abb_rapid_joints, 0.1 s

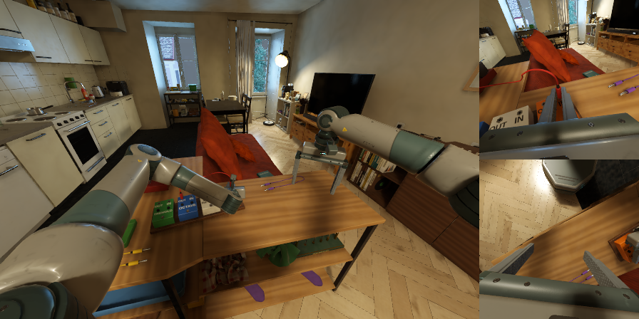R joints 95 10 -82 69 -88 99 -121, 695 -6 253, 1 1 -100, -2 100 1, 128. L joints 88 44 -123 108 10 -84 -58, 738 378 94, 80 45 -39, 49 -87 0, 12. Torso joints 673. Base. Head 25 29. Camera 134 38 644, 79 37 -49, 43 -90 0
T_ROB_R: MoveAbsJ [95.5,9.7,-82.3,69.2,-88.4,98.9,-120.9], vmax, fine, tool0;
T_ROB_R: g_MoveTo 128.0;
T_ROB_L: MoveAbsJ [88.5,43.6,-123.2,108.5,10.4,-84.5,-57.6], vmax, fine, tool0;
T_ROB_L: g_MoveTo 12.3;
Set_torso [672.7];
Set_base [0.0,0.0,0.0];
Set_head [25.4,29.5];

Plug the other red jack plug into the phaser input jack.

T_ROB_R: MoveAbsJ [95.4,9.5,-82.3,68.6,-88.4,98.9,-121.3], vmax, fine, tool0;
T_ROB_L: MoveAbsJ [86.7,43.0,-123.5,106.6,10.6,-82.8,-57.1], vmax, fine, tool0;
T_ROB_L: g_MoveTo 0.4;
Set_base [0.1,0.0,0.0];
